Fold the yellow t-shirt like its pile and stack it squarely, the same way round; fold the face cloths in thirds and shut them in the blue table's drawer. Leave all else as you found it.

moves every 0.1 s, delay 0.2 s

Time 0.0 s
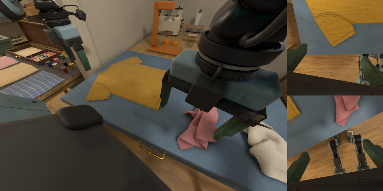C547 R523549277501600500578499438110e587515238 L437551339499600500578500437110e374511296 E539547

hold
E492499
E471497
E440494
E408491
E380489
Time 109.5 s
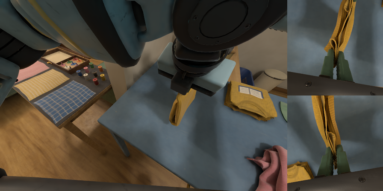C548 R545549323496600503419495558008e606514276 L528550299520590537581506441008e441511295 E503548

R506491508505511504500 L499490514504510504500
R504492509505511504500 L497492517505510504500
R505492509505510504500 L497493517505511504500
R506492509505510504500 L498493516504511504500
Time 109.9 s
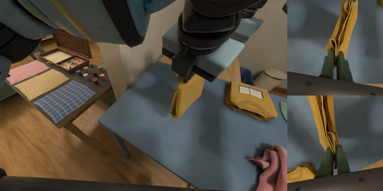C548 R549543326489599511430485570008e611513272 L528543305520590540570515431008e442508293 E503548

R506493508504511504500 L498493516504510504500
R504494508505511504500 L497493517505510504500
R504496508505511503500 L497495518506510503500
R504496508505511503500 L498496517506510503500
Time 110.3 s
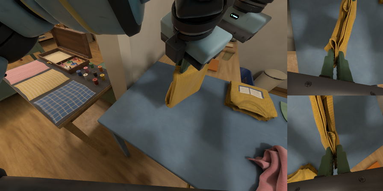C548 R551539330486597520443475579008e613513270 L527540312521588542557524421008e440508294 E503548

R504496508506511503500 L499496517505511503500
R504496508506511503500 L499496517505511503500e494499500
R504497508505511503500 L498496518506511503500
R503498507506513502500 L497497519506512502500
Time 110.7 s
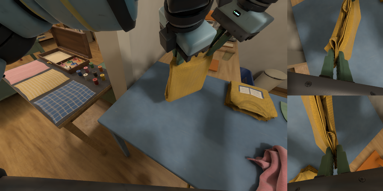C548 R553538333485594530458466584008e615513268 L526539320525585546542533415008e438509294 E503548

R501500506506515501500 L497500521506514502500
R500500506507515502500 L496500522507516502500
R501500506506514502500 L496500520507515502500
R501499503504509501500 L498500512504509501500
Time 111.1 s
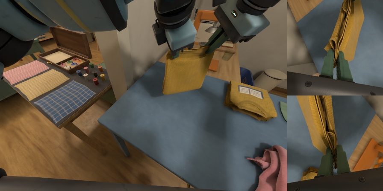C548 R554537336490590541477457588008e617513267 L525538329531582548523543413008e434511295 E503548

L500499504
R501500500500501500500
hold
R500500500
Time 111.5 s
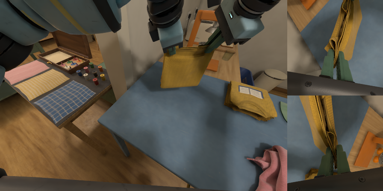C548 R554537337493588547487453587008e617513267 L524538333536580548513547413008e431514296 E503548

hold
hold
hold
hold
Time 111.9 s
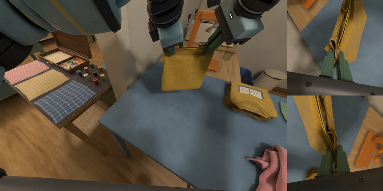C548 R554537337493588546487453587008e617512267 L524538333536580548513547413008e431513296 E503548

hold
hold
hold
hold
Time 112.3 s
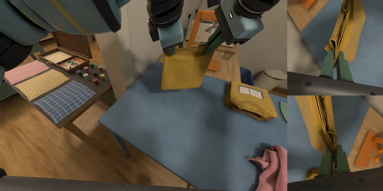C548 R554537337493588546487453587008e617512267 L524538333536580548513547413008e431513296 E503548

hold
hold
hold
hold
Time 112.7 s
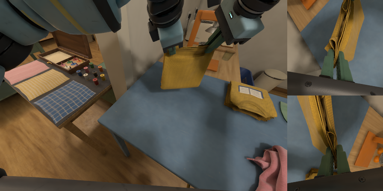C548 R554537337493588546487453587008e617512267 L524538333536580548513547413008e431513296 E503548

hold
hold
hold
hold
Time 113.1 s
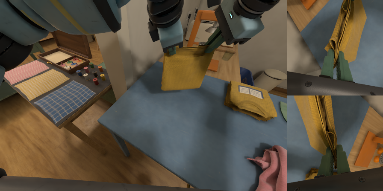C548 R554537337493588546487453587008e617512267 L524538333536580548513547413008e431513296 E503548

hold
hold
hold
hold
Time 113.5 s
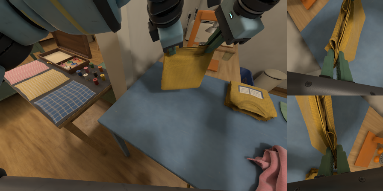C548 R554537337493588546487453587008e617512267 L524538333536580548513547413008e431513296 E503548

B500499498
B501496489
B503491475
B505485460
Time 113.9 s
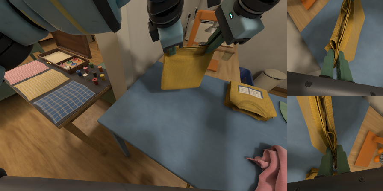C548 R554537337493588546487453587008e617512267 L524538333536580548513547413008e431513296 E503548

B506480448
B506476439
B507474433
B507474429
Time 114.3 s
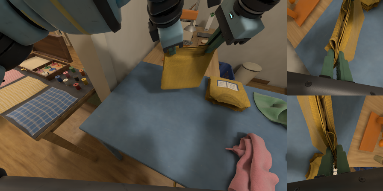C548 R554537337493588546487453587008e614512269 L524538333536580548513547413008e427513293 E503548

B507474429
B507475433
B506477440
B505481449
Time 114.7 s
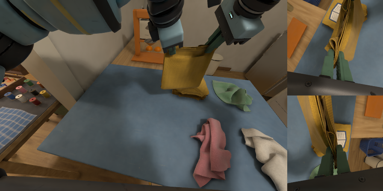C548 R554537337493588546487453587008e613513269 L524538333536580548513547413008e427513293 E503548

B504485461
B503490475
B501496489
hold
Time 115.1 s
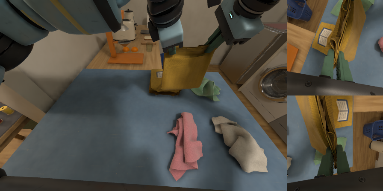C548 R554537337493588547487453587008e615513268 L524538333535580548513547413008e429513295 E503548

hold
hold
hold
hold
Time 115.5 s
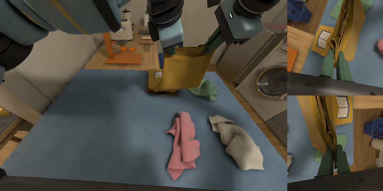C548 R554537337493588546487453587008e617513267 L524538333536580548513547413008e431513296 E503548

hold
hold
hold
R500500500
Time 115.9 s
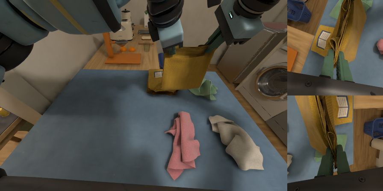C548 R554537337493588546487453587008e617512267 L524538333536580548513547413008e431513296 E503548

hold
hold
R497501509502502500500 L496500511502501500500
R494501519505503500500 L493501521505503501500
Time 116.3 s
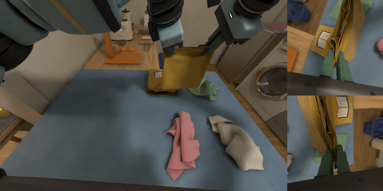C548 R554537337493588546487453587008e617512267 L524538333536580548513547413008e431513296 E503548

R492502523506503501500 L491502526506503501500
R492502522506504501500 L491501525506503500500
R493502521506504500500 L492501524505503500500
R493501521506503500500 L492501525505503501500
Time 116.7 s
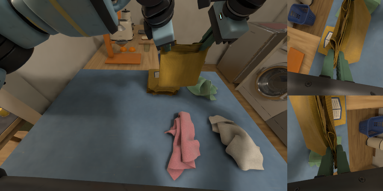C548 R551538345494585552491447585008e614513270 L522539342537577552509553416008e429515296 E503548

R492502522506503501500 L492501525506503501500
R493502522506503501500e490499507 L492501524506503501500e494503500
R495502522505503500500 L494502525505503500500e496503500
R497502523504502500500 L496502525504502500500
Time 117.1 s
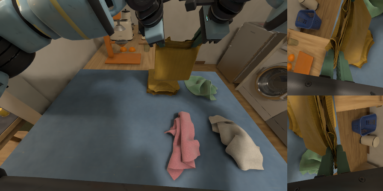C548 R548539355496580560495440580008e609514274 L518539353539573557505560420007e426519297 E503548

R498504524503502500500 L496503526503501500500
R498503525503502500500 L497503526503501500500
R497503524503501500500 L497503525503501500500
R497503524504501500500 L497502525503501500500
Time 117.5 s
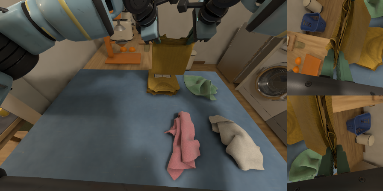C548 R546540365498577564498436577008e603514278 L516541364540570559502564423007e426520297 E503548

R497503524504502500500 L497502525503501500500
R498503524503502500500 L497503525503502500500
R498503524503502500500e484502508 L497502526503502500500
R497504523503501500500e484503508 L497503525503501500500
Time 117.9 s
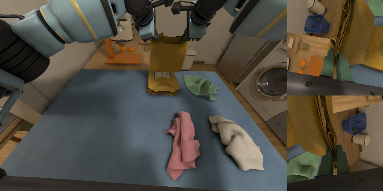C548 R545541376500574567499433574008e597517282 L515542375541567561500567426007e430523298 E503548

R498506520503501500500e486503507 L498505521503500500500
R500508516 L499507517
R501508515502500500500 L500508515502500500500
R500509515 L499509515502500500500
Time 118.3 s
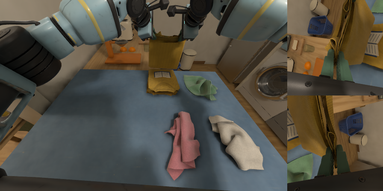C548 R544544385501572570500430572008e590518286 L514545385542565563499570428007e435526299 E503548

R500510515502500500500 L499509515502500500500
R500509514 L499508515
R501505508 L500505509501500500500
R501501502
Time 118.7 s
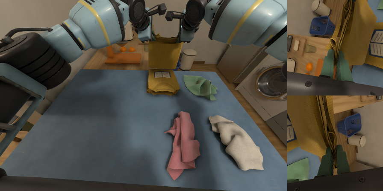C548 R543547391500570571500429570008e586521288 L514548391543564564499571430007e440529300 E503548

L500499499501499500500
hold
hold
L499500501500500500500
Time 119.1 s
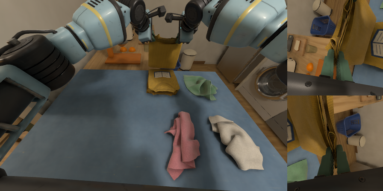C548 R544549393500570572500428570008e584523289 L514550393542563565499572430007e442530300 E503548

hold
hold
hold
hold
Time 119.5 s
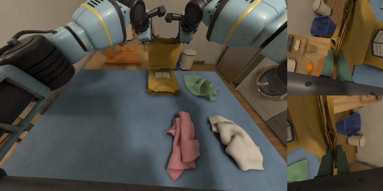C548 R544549393500570572500428570008e584523289 L514550394542563565500572430007e442530300 E503548

hold
hold
hold
hold
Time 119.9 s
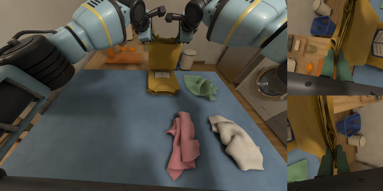C548 R544549393500570572500428570008e584523289 L514550394542563565500572430007e442530300 E503548

hold
hold
hold
hold
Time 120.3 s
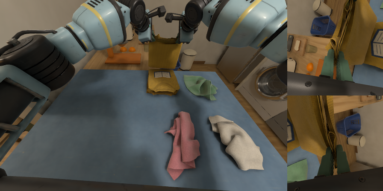C548 R544549393500570572500428570008e584523289 L514550394542563565499572430007e442530300 E503548

hold
hold
hold
hold
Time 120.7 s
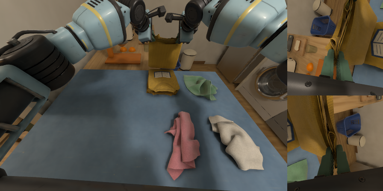C548 R544549393500570572500428570008e584523289 L514550394542563565500572430007e442530300 E503548

hold
hold
hold
R500505502 L500505502
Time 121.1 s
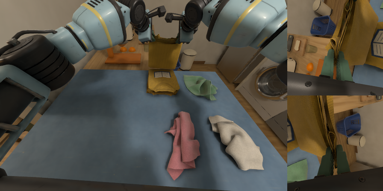C548 R544549393500570572500428570008e584523289 L514550394542563565500572430007e442530300 E503548

R500511504 L500510504
R500513505 L501513505
R500512503 L500511503
R500507496501501500500 L499508496
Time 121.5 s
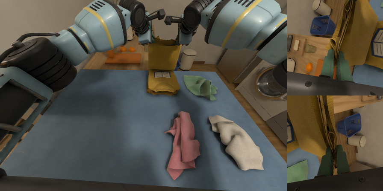C548 R544551394500570572500428570008e584524289 L514552394542563565499572430007e442531300 E503548

R500503488 L499503488e482499500
R500500484501500500500 L499501484e480497500
R500500484 L499501483501500500500e481498501
R500503484 L499504483
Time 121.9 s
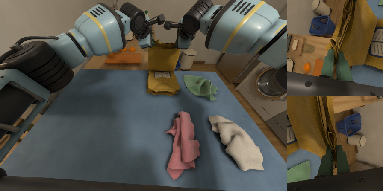C548 R543555392501569572501428569008e586525289 L514555392542563565500572431007e439533300 E503548

R499505483 L499505484
R499503483501501500500e514497493 L499504484500501500500
R500504483e512496494 L500505483
R499506484 L499506484501500500500
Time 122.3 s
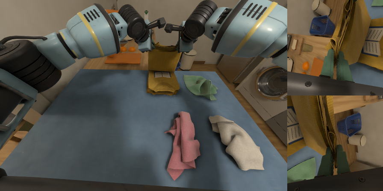C548 R543555385500569573500427569008e593525286 L513556385542562566500573431007e431532300 E503548

R500507485 L499507484
R499508485501500500500 L499508484
R500507484 L499508485
R499508484 L500509485
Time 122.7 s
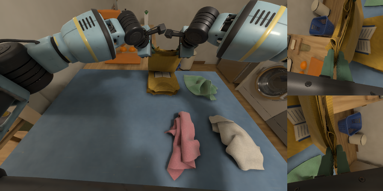C548 R543558377501568573501427568008e599524284 L513559377543561566500574432007e425533299 E503548

R500510486 L500510486
R500511486 L499511487501500500500
R500511486501500500500 L499511487
R499512487 L499512487
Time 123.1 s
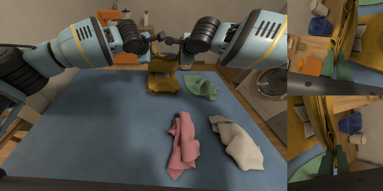C548 R543562370501567574501426567008e603525282 L513563371543561566500574432007e421535299 E503548

R499513488 L500513488501501501500
R500513489500501500500e505502497 L500514488e495504499
R500513489501501500500 L499513489e493503498
R499512489 L499513490
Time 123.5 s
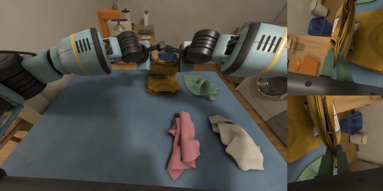C548 R543567365501567575501425567008e606528280 L513568365543560567499575434007e418538298 E503548

R500514490 L500514491
R500514492 L500514492501500500500
R500513492 L499514492
R500514492501500500500 L499514492
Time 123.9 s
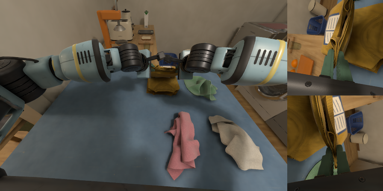C548 R543574360501566575501425566008e608530279 L513574361543560567499575434007e416541298 E503548

R500515493 L500515494
R500515494 L500515495
R500515495 L500515495501500500500
R500514495501501500500 L499514495
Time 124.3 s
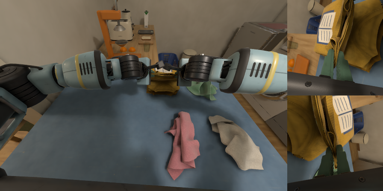C548 R542580357501565576501424565008e610533279 L513581358543560568499575434007e414545298 E503548

R500513496 L500513496
R500512497 L500513497
R500512498 L500513498
R500514498501500500500e500505500 L499514498501500500500e498506499
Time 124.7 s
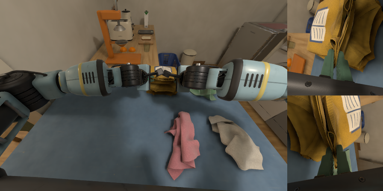C548 R542586355502565576502424565008e610537279 L512587356544559568499576435007e414550297 E503548

R500515498 L500515498
R500510498 L500509499
hold
hold
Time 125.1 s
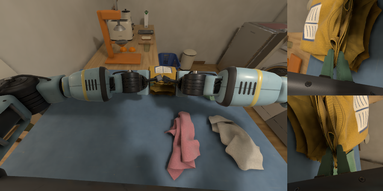C548 R542591354501564577502423564008e610540279 L512592355544558569499577436008e414553297 E503548

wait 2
R501502498 L500502499
R500502497499500500507 L500502497
L500501498
R501500499499500500510 L500500500500500501504
